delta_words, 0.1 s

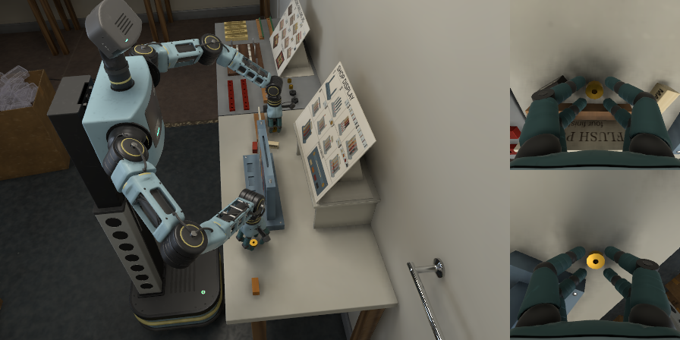R -49 1156 740, 0 100 0, -82 0 -58, 25, tips 19 -21 131, 19 21 131, -19 21 131, -19 -21 131. L 44 1155 1340, -1 100 0, 9 0 -100, 26, tips 18 21 131, 19 -21 131, -19 -21 131, -19 21 131. Base. Camera 1180, -3 73 68, 100 4 0

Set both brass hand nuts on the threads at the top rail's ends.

R down 9 tipaway 0 open 1t500500500i500500500m500500500r500499500 L left 1 down 10 tipaway 0 open 1t500500500i500500500m500500500r500500500 B500500500
